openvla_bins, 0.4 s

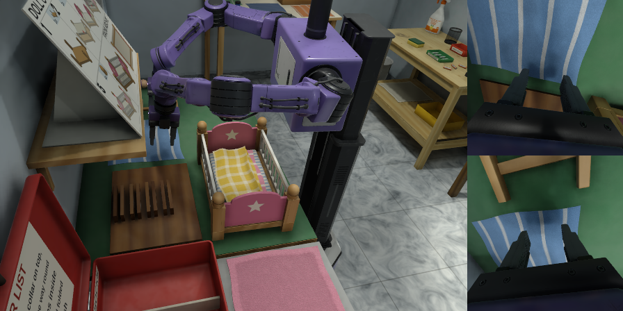R -277 -172 1337, -18 78 61, 96 1 27, 55. L -240 -50 1194, -18 78 60, 96 2 27, 55. Base. Camera 793, 5 -77 -63

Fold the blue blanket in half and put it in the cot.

107 144 136 129 132 123 149 108 143 136 130 133 122 149 128 128 128
